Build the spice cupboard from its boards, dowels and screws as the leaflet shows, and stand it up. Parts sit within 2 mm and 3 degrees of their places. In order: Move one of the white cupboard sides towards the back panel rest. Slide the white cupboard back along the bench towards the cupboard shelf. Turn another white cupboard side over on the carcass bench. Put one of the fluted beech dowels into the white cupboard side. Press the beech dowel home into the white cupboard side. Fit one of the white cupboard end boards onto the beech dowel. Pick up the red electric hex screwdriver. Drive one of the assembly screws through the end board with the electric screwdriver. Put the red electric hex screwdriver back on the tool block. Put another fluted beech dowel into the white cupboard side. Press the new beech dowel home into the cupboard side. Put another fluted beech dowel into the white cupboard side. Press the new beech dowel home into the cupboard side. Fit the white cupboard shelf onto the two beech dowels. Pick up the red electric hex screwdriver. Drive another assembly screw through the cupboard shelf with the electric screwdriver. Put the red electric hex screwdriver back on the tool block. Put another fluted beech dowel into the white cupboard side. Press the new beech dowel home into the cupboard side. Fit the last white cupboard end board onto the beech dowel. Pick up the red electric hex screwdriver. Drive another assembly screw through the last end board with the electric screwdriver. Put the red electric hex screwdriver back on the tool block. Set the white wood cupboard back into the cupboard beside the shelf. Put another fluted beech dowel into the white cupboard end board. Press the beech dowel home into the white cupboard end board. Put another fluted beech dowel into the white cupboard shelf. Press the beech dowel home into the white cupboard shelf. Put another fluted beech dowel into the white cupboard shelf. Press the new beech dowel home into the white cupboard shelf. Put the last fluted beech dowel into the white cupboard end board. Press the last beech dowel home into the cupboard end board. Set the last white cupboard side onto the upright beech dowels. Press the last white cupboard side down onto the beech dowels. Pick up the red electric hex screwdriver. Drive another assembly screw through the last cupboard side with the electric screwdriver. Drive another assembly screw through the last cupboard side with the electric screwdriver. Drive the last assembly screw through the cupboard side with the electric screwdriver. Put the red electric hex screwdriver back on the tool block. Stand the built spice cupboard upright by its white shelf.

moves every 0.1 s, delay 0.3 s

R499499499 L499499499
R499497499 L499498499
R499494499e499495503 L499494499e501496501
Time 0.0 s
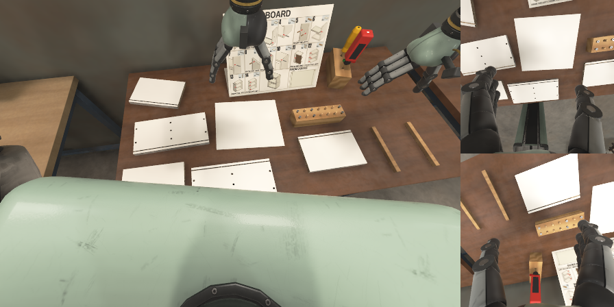C566 R616592345500600499400500507126t500425645i523574647m500574647r477574647e624499273 L509580346500600500600500492126t500576645i523426647m500426647r477426647e443486309 E504566

R499489499e499490502 L498489499e501490501
R499484498e499485503 L498484498e501485501
R499479498e499481502 L499480498e502482501
R499475499e498479502 L499476499e502480500
R499474499e498478502 L499475499e502479499
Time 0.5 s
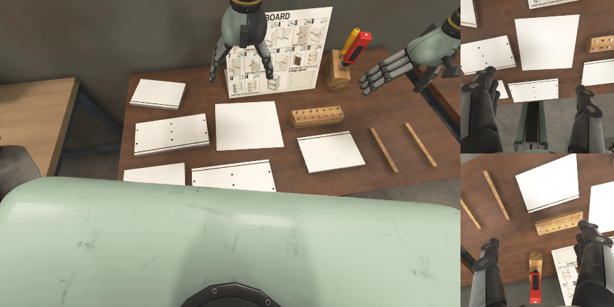C566 R616592345500600499400500507126t500425645i523574647m500574647r477574647e624500273 L509580346500600500600500492126t500576645i523426647m500426647r477426647e443487308 E504566

R498476499e498479503 L499476499e502480500
R498477499e499480503 L499478499e502480501
R499479499e499480503 L499479499e502480501
R499479499e499480503 L498479499e502481501
R499479499e499480503 L498480499e501481501
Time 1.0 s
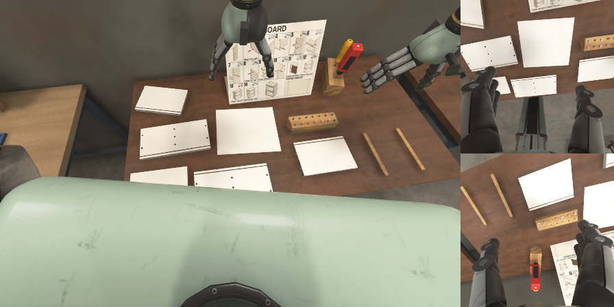C566 R616590345500600499400500507126t500425645i523574647m500574647r477574647e623499272 L509578346500600500600500492126t500576645i523426647m500426647r477426647e443486308 E504566

R499479499e499480503 L499480498e501481501
R499478498e499479503 L499478498e502481501
R498479498e499480503 L499479499e502481501
R498478499e499480503 L499479499e502480501
R499478499e499479503 L498478499e502480501
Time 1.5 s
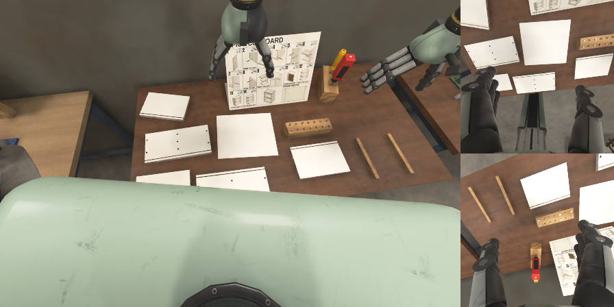C566 R616590345500600499400500507126t500425645i523574647m500574647r477574647e623499272 L509579346500600500600500492126t500576645i523426647m500426647r477426647e443486308 E504566

R499478499e499479503 L498478499e502480501
R499478499e499479503 L499478499e502480501
R499479499e499480503 L499480498e502481502
R499478498e499479503 L499479498e502481501
R498478498e499480503 L498479499e502481501
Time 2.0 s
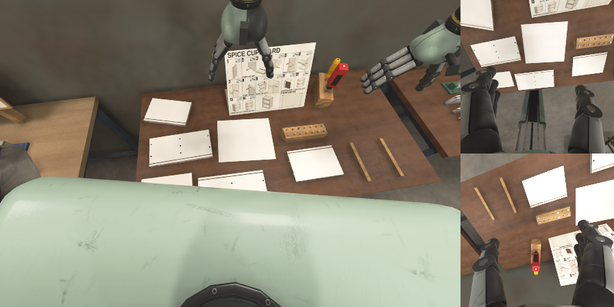C566 R616590345500600499400500507126t500425645i523574647m500574647r477574647e623499272 L509578346500600500600500492126t500576645i523426647m500426647r477426647e443486308 E504566

R498478499e499480503 L498478499e502481501
R499478499e499480503 L499479499e502480501
R499479499e499480503 L499480499e502481502
R499483499e500481504 L499483499e502482503
R498488498e500485504 L499488498e502486503
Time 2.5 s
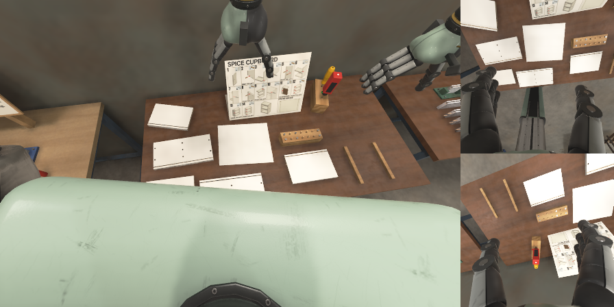C566 R616590345500600499400500507126t500425645i523574647m500574647r477574647e624499272 L508578346500600500600500492126t500576645i523426647m500426647r477426647e443486308 E504566

R498493498e499492503 L498493498e502493502
R499496499 L498497499
hold
hold
hold
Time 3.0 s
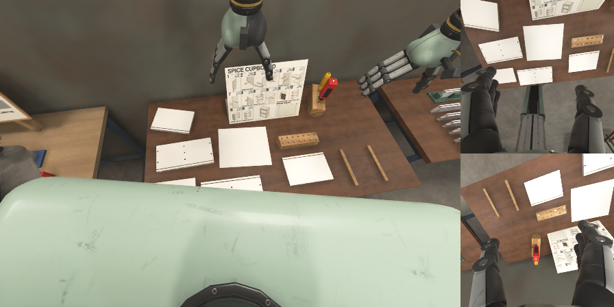C566 R616592345500600499400500507126t500425645i523574647m500574647r477574647e624499273 L509580346500600500600500492126t500576645i523426647m500426647r477426647e443486309 E504566

hold
R499498498
R501498497
R505498496501501499500
R508497495
R511496493501502499500
R514495491502502499500
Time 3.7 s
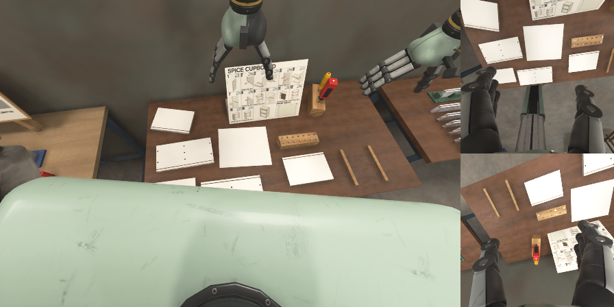C566 R617592345500600499400500507126t500425645i523574647m500574647r477574647e624499272 L509580346500600500600500492126t500576645i523426647m500426647r477426647e443486309 E504566

R516495489502502499500e504498489
R518496488502503499500e503497488
R520496486502503499500
R521497484502503499500
R523498483502503499500e507503483
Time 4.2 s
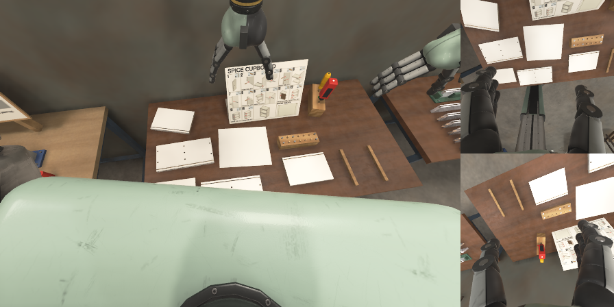C566 R624590341501600502401501510126t500425645i523574647m500574647r477574647e627499266 L509580346500600500600500492126t500576645i523426647m500426647r477426647e443486309 E504566

R523499481502503499500e507503481
R522501480502504499500e508505480
R521504478502504500500e509508479
R519506478502503500500e509510478
R517509478502502501500e510513478
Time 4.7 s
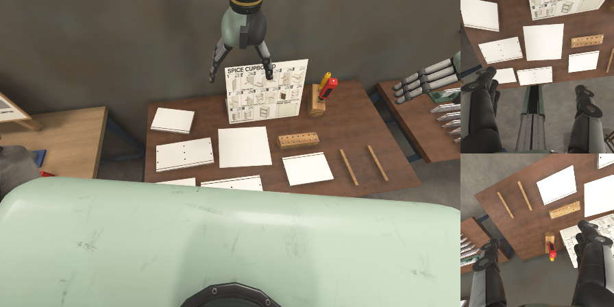C566 R636590333503600506401502516126t500425645i523574647m500574647r477574647e631501255 L509580346500600500600500492126t500576645i523426647m500426647r477426647e443486309 E504566

R514512478502502502500e510515479
R511516478502501502500
R507519480502500502500
R503521482501499503500e510523485
R498523485501499503500e510526487
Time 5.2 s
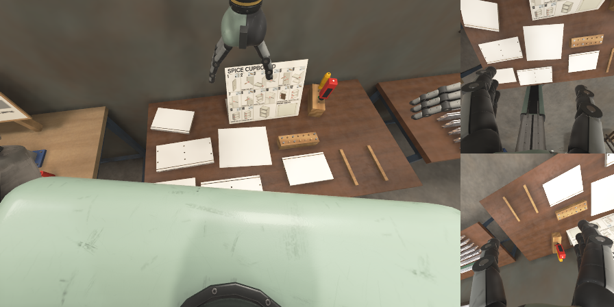C566 R647595322501600510402498522126t500425645i523574647m500574647r477574647e637507242 L508580346500600500600500492126t500576645i523426647m500426647r477426647e443486309 E504566

R493525488501498503500e509527489
R489526491501496504500e508527493
R485526494502495504500e508530495
R481526498502493504500e508532498
R477525502502492504500e507533503
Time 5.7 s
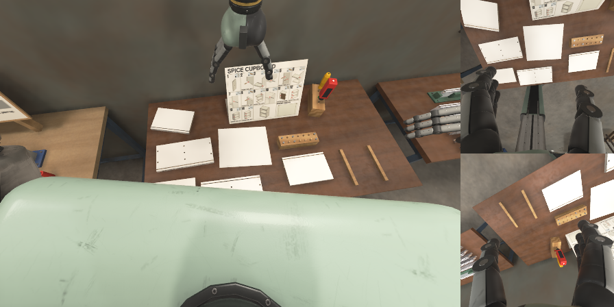C566 R648607314495599513402492519126t500425645i523574647m500574647r477574647e642520233 L508580347500600500600500492126t500576645i523426647m500426647r477426647e443486309 E504566

R473525506502491503500e506532507
R470522509502489502500e505528510
R468519511502488502500e504527515
R467516513502488502500e503526519
R466513514502487501500
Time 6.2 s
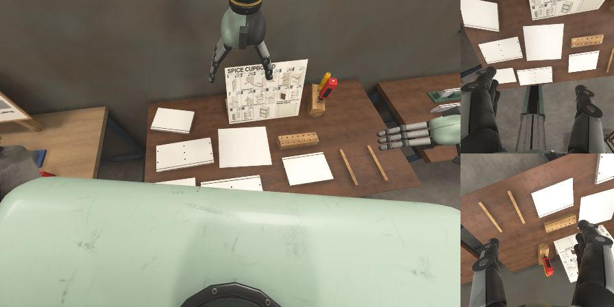C566 R637622315485598515401484506126t500425645i523574647m500574647r477574647e646536232 L508580347500600500600500492126t500576645i523426647m500426647r477426647e443486309 E504566

R466511514503486499500
R467508514503486498500
R468505515503485498500e499512525 Le502501501
R469503515503485497500e498507526
R469500517504483496500e498502530
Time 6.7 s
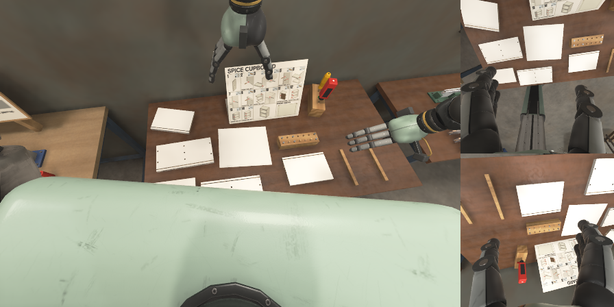C566 R619631322479597514403482481126t500425645i523574647m500574647r477574647e647548241 L508580346500600500600500492126t500576645i523426647m500426647r477426647e443486309 E504566

R472498515503484495500e496501529
R477496513503486494500e496498526
R479496512503486493500e495496526
R483494511504487493500e495493523
R486493509503488493500e495492521
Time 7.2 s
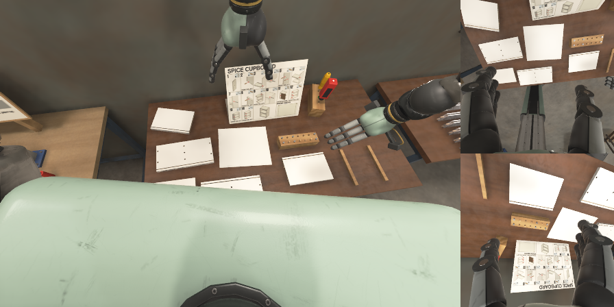C566 R604633331481597514412490453126t500425645i523574647m500574647r477574647e645552254 L508580346500600500600500492126t500576645i523426647m500426647r477426647e443486309 E504566

R488492509503488493500e495490520
R491492508503489492500e494488519 Le502503501
R493491507503490492500e493487517
R495491507502491492500e494487516
R496491506502491493500e493487515
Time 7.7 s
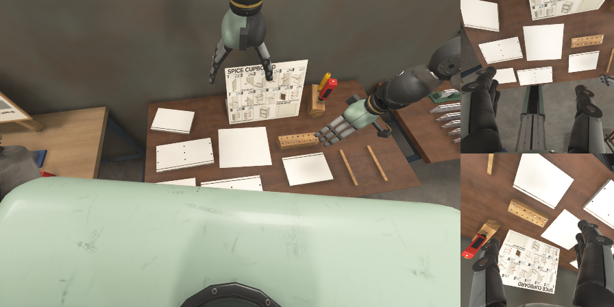C566 R596631337490598516426504433126t500425645i523574647m500574647r477574647e643548265 L509581346500600500600500492126t500576645i523426647m500426647r477426647e443486309 E504566

R497491505502492493500e494488513
R499492504502494493500e496489509
R500493503502495494500e494489510
R500493503501495495500e496490507
R500493502501496496500e496491506
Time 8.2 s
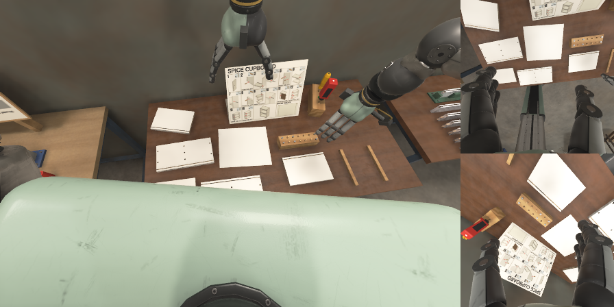C566 R595626341501598520440517422126t500425645i523574647m500574647r477574647e640541273 L509580346500600500600500492126t500576645i523426647m500426647r477426647e443486309 E504566

R500495501501497496500e497494505
R500495501501498497500e497495505
R500497500501499498500e498497503
R499498500500499499500
hold
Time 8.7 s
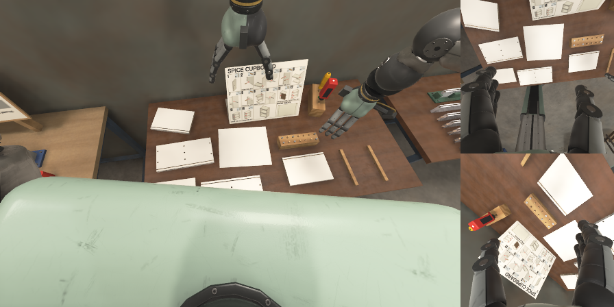C566 R595623343508597523449524417126t500425645i523574647m500574647r477574647e638536276 L509580346500600500600500492126t500576645i523426647m500426647r477426647e443486309 E504566

hold
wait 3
R498498498
R498498497
hold
hold
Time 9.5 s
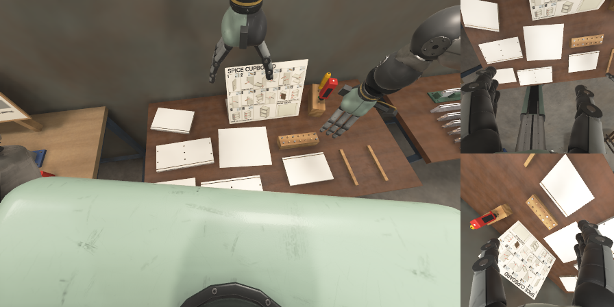C566 R596622344509597523451525417126t500425645i523574647m500574647r477574647e637535276 L509580346500600500600500492126t500576645i523426647m500426647r477426647e443486309 E504566

L490504499501494500500
L479509500502487500500
L467514502503480500500
L459517503503474500500
R498498499 L453520503504470500500e465511504
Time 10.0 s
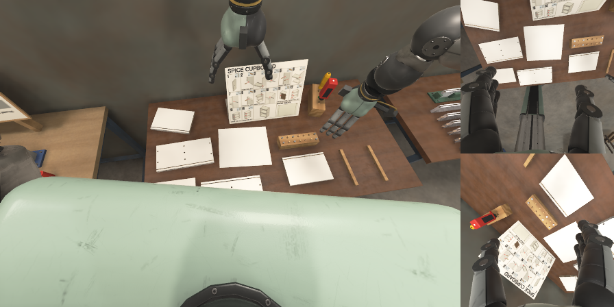C566 R595622343509597523451525417126t500425645i523574647m500574647r477574647e637534276 L507581346500600501600500496126t500576645i523426647m500426647r477426647e442486309 E504566

L452522503504469499500e465511502
L452522503504469499500
L453521503505469499500
L453522503505469499500
L452523503504469498500e461524499
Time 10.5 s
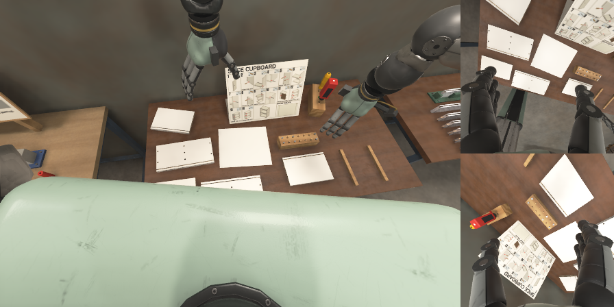C566 R595622343509597523451525417126t500425645i523574647m500574647r477574647e638534276 L486591349499600506590498544126t500576645i523426647m500426647r477426647e424492311 E504566

L452522503505469497500e458529497
L451522503505469497500
L452521503505470497500
L453522503505469496500
L452522503506469496500e462533485
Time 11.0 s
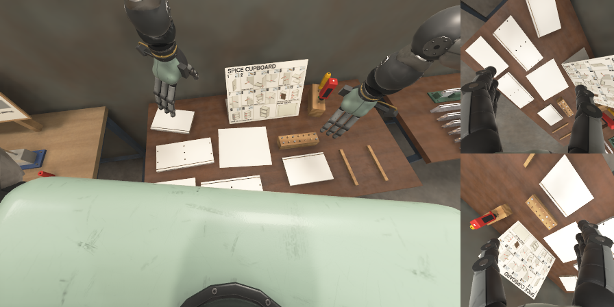C566 R596622343509597523451524417126t500425645i523574647m500574647r477574647e638535276 L460603351497599514550489586126t500576645i523426647m500426647r477426647e401503310 E504566

L454521503506470496500
L457520502505472495500
L461518502504475495500
L471513501503482497500e482524487
L482507501503488498500
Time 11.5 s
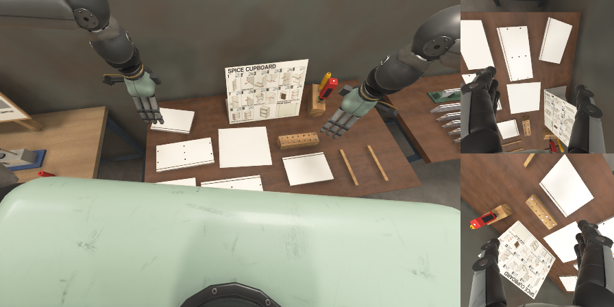C566 R596622343509597523451525417126t500425645i523574647m500574647r477574647e638534276 L435616354495598521493479597126t500576645i523426647m500426647r477426647e381519301 E504566

L492503500
hold
hold
hold
hold
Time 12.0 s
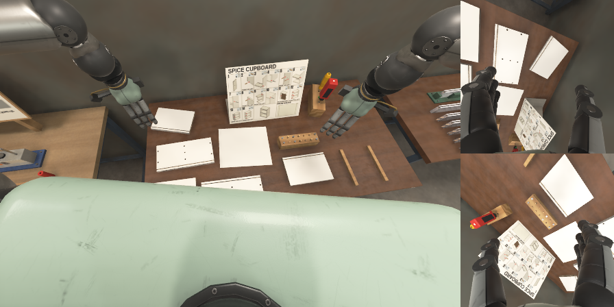C566 R596622343510597523451525417126t500425645i523574647m500574647r477574647e638535276 L421622356495597525463475589126t500576645i523426647m500426647r477426647e372529294 E504566

hold
L500499498
L500499497
hold
hold
L500499499
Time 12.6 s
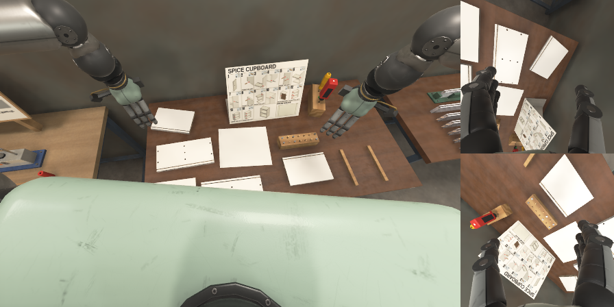C566 R596622343510597523451525417126t500425645i523574647m500574647r477574647e638535276 L421622356494597525463475590126t500576645i523426647m500426647r477426647e372529294 E504566

hold
Rt500498499i500502499m500502499r500502499
Rt500491495i500509496m500509496r500509496
Rt500481488i500519489m500519489r500519489
Rt500476482i500525484m500525484r500525484
Rt500479483i500521485m500521485r500521485
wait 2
Rt500497497
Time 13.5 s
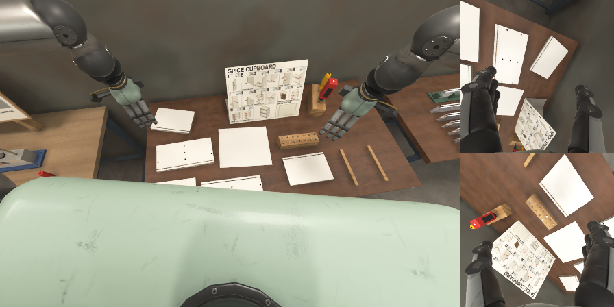C566 R596622343510597523451525417126t500411637i523590638m500590638r477590638e638535276 L421622355494597525463475590126t500576645i523426647m500426647r477426647e372529294 E504566

hold
B499501503
B497502510
B495505521
B492508532
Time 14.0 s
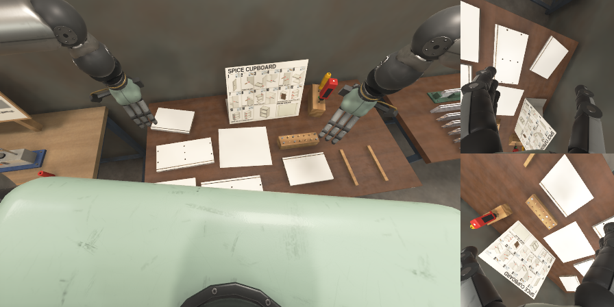C566 R596622343510597523451525417126t500398625i523601629m500601629r477601629e638535276 L421622355494597525463475590126t500576645i523426647m500426647r477426647e372529294 E504566

B488510542
B485512551
B483514561
B482515567
B481516571
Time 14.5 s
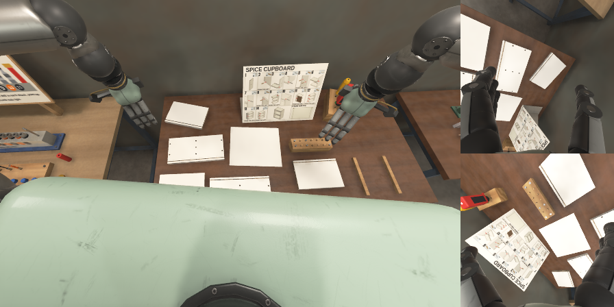C567 R595622343509597523451524417126t500398625i523601629m500601629r477601629e639534273 L421622355494597525463475590126t500576645i523426647m500426647r477426647e373529296 E504566

B479517576
B478517578
B478517579
B479517576
B480517573
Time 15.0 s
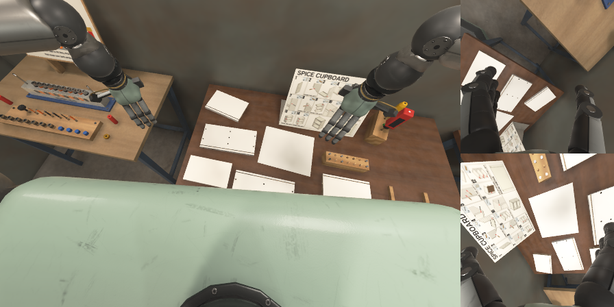C567 R596622343509597523451524417126t500398625i523601629m500601629r477601629e641534272 L421622355494597525463475590126t500576645i523426647m500426647r477426647e375529298 E504566

B481516568
B483514563
B485513556
B488510546
B490508537
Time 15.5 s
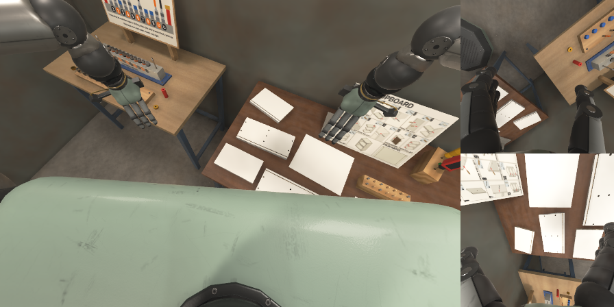C566 R596622343510597523451525417126t500398625i523601629m500601629r477601629e641534274 L421622355495597525463475590126t500576645i523426647m500426647r477426647e375529298 E504566

B493506526
B496504515
hold
hold
hold
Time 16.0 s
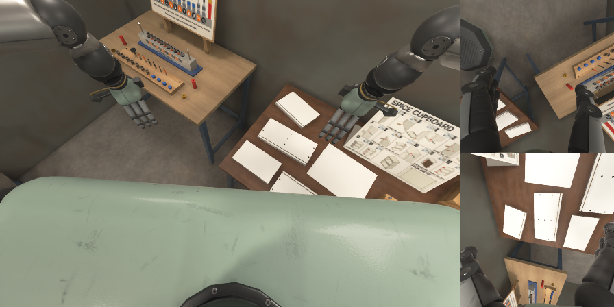C566 R596622344510597523451525417126t500398625i523601629m500601629r477601629e639535276 L422622356495597525463475590126t500576645i523426647m500426647r477426647e373529295 E504566

hold
hold
hold
hold
hold
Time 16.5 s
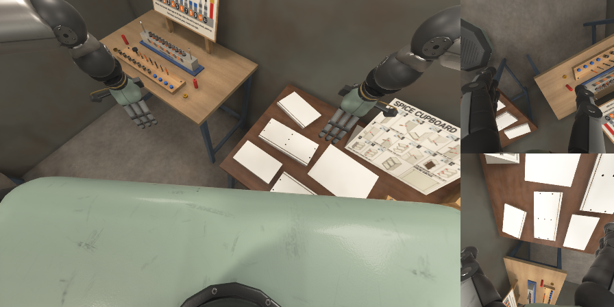C566 R596622343509597523451524417126t500398625i523601629m500601629r477601629e638534276 L421622355494597525463475590126t500576645i523426647m500426647r477426647e371529293 E504566

hold
hold
E495489
E487472
E482461
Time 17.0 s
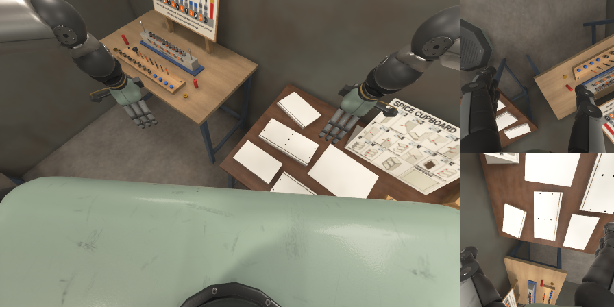C566 R596622343510597523451525417126t500398625i523601629m500601629r477601629e638535276 L421622355494597525463475590126t500576645i523426647m500426647r477426647e372529293 E504566

E485467
hold
hold
hold
hold
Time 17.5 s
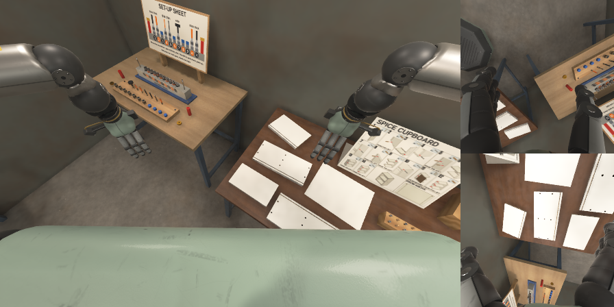C558 R589624347508597523456525414126t500398625i523601629m500601629r477601629e636536283 L414624348493597524458475587126t500576645i523426647m500426647r477426647e368530283 E500558

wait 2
R499505501500508502500t500501501i500499501m500499501r500499501
R497511503500517504500t500504504i500495503m500495503r500495503
R496517505501524506500t500508507i500491505m500491505r500491505
R495521506501529508500t500511509i500489507m500489507r500489507
R495523506500531508500t500508506i500496503m500496503r500496503
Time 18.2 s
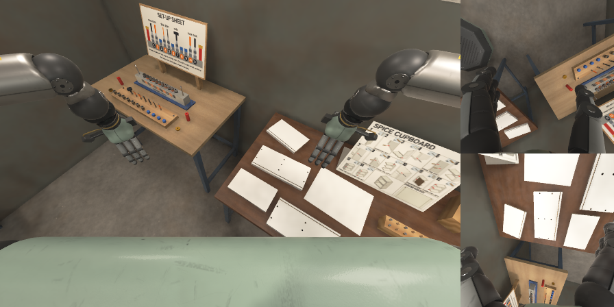C557 R588625348508597523452524415126t500398625i523601629m500601629r477601629e635537284 L413624347493597524457475587126t500576645i523426647m500426647r477426647e368531282 E500557

R495523506500532508500t500500501i500499500m500499500r500499500
R495523505500532507500t500501501i500497502m500497502r500497502e491507514
R495522505500532507500t500503502i500500499m500500499r500500499
R495521506501532507500t500521511i500490505m500490505r500490505
R495523506500532507500t500501501i500498501m500498501r500499501
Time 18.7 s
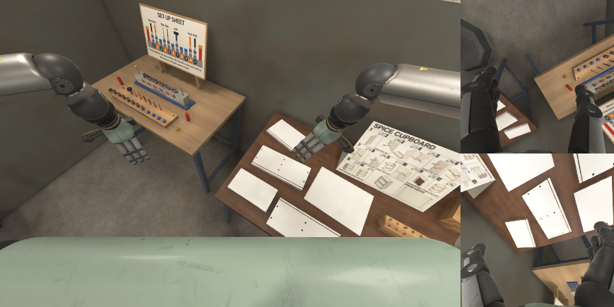C558 R585636351507598519413515453126t500407633i523592635m500592635r477592635e632542290 L413624347493597524457475587126t500576645i523426647m500426647r477426647e368531282 E500557

R496523506500532506500t500502501i500498501m500498501r500498501
R495523506500532506500t500511505i500493504m500493504r500493504
R495523506500533506500t500496498i500502499m500502499r500501499
R495522506500532505500i500503499m500503499e489512512
R495522506500532505500
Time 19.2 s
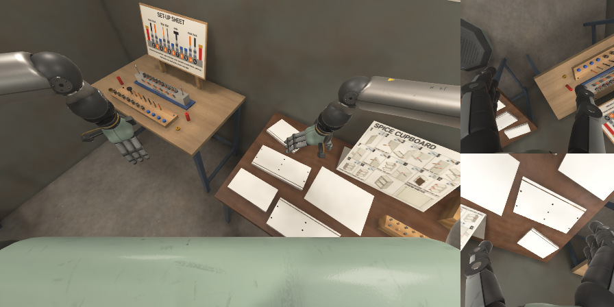C558 R583649355506599515401504512126t500413637i523587638m500587638r477588638e627548297 L413623347493597524457475587126t500576645i523426647m500426647r477426647e368530281 E500557

R495522506499532505500r500503499
R495523506499533505500
R495522506500532504500
R496522506500532504500
R496523506499533504500e486518508
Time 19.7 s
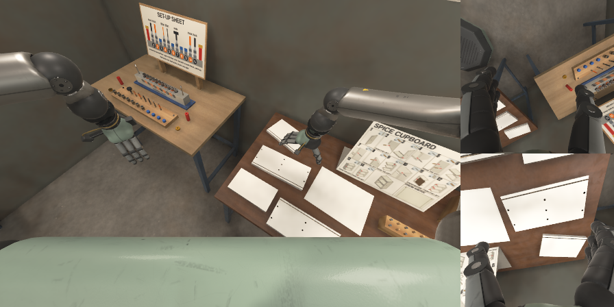C558 R580662359504599511427496568126t500410636i523589637m500589637r477588637e621556303 L413623347493597524457475587126t500576645i523426647m500426647r477426647e368530281 E500557

R495523506499533504500e484517509
R495523506499532503500e484518508
R495523506499532502500e483520507
R495522506499532502500e482520507
R495521506499533502500e482520505
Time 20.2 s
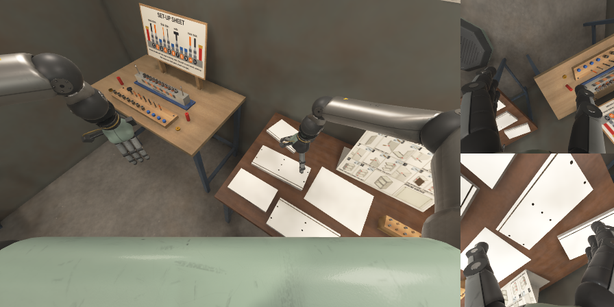C558 R577675362503600506481494598126t500409635i523589637m500589637r477589637e614566307 L413624347493597524457475587126t500576645i523426647m500426647r477426647e368531281 E500557

R496520505499530502500e482519505
R497516504500523501500e485514504
R498511502500515501500
R499505500500508501500
hold
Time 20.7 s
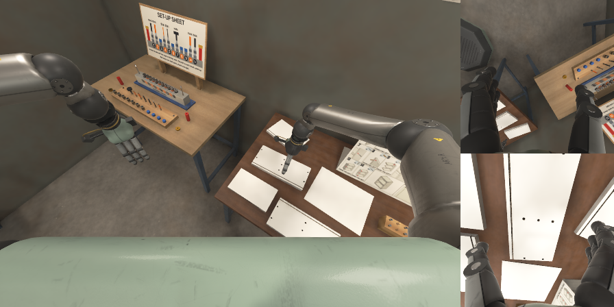C558 R574689366502600502545498590126t500409635i523589637m500589637r477589637e604578310 L413624347493597524457475587126t500576645i523426647m500426647r477426647e368531281 E500557

hold
hold
hold
hold
R502499500
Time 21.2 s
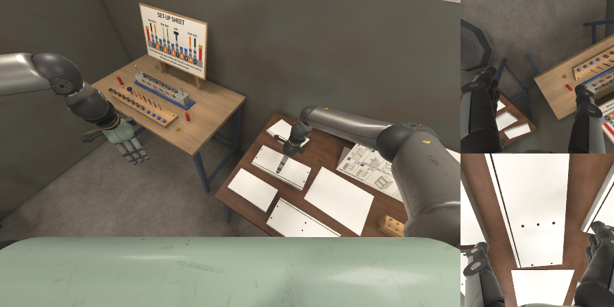C558 R574691367501600502554498584126t500409635i523589637m500589637r477589637e603579310 L413624347493597524457475587126t500576645i523426647m500426647r477426647e368531281 E500557

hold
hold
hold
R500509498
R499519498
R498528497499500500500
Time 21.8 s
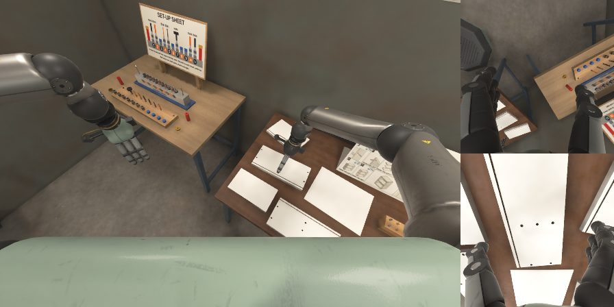C558 R574691367501600502554498584126t500409635i523589637m500589637r477589637e603579310 L413624347493597524457475587126t500576645i523426647m500426647r477426647e368531281 E500557

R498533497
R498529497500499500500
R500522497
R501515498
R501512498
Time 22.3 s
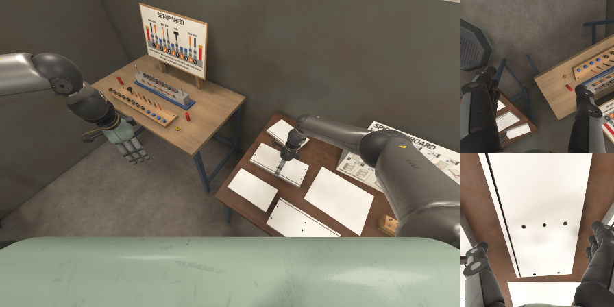C558 R573704366501600500553499585126t500409635i523589637m500589637r477589637e596586311 L413624347493597524457475587126t500576645i523426647m500426647r477426647e368531281 E500557

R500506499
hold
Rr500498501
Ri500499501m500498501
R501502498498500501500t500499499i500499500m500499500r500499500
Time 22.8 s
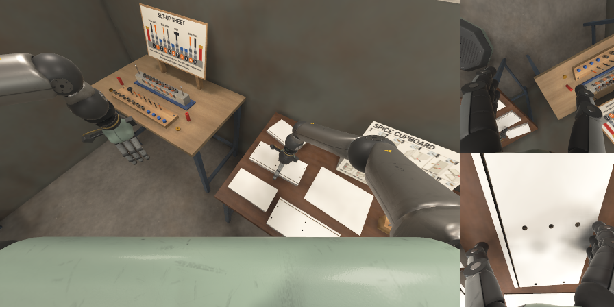C557 R574710367502600502553497585126t500409635i523590636m500590636r477590636e592591311 L413624347493597524457475587126t500576645i523426647m500426647r477426647e369531282 E500557

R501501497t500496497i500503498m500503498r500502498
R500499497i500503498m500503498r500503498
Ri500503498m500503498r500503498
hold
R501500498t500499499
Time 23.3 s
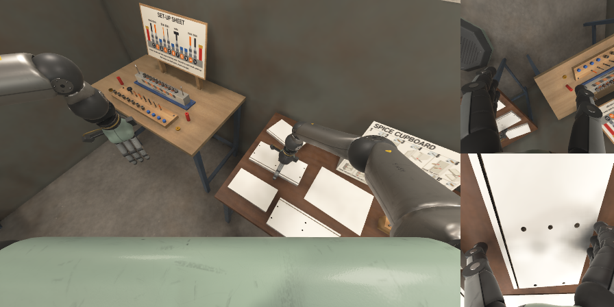C558 R573710367502600502553497585126t500408634i523592635m500592635r477591635e592591310 L413624347493597524457475587126t500576645i523426647m500426647r477426647e368531282 E500557

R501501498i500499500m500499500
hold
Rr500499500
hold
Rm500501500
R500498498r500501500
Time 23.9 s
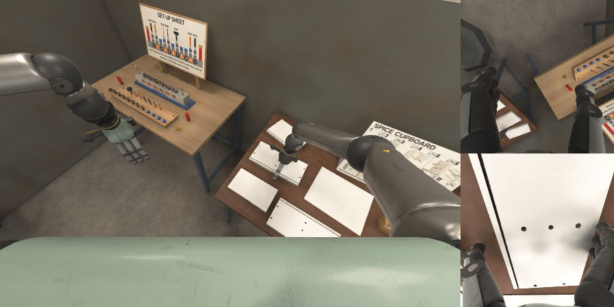C558 R573711367501600501553498585126t500406632i523593634m500593634r477593634e591591311 L413624347493597524457475587126t500576645i523426647m500426647r477426647e368531281 E500557

R500489498
R500477499e511485503
R501465499i500501500
R501460499
R500466499
R500476499
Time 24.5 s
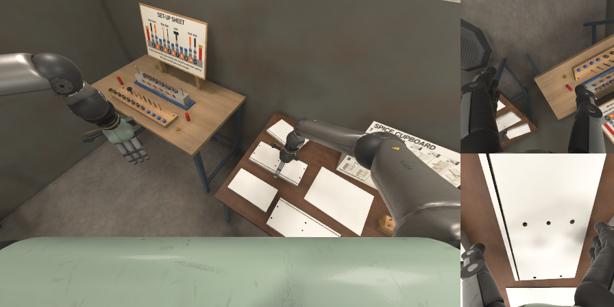C558 R573704366501600501553498585126t500406632i523592634m500594634r477593634e595588311 L413624347493597524457475587126t500576645i523426647m500426647r477426647e368531281 E500557

R500488499
hold
R500500498
hold
hold
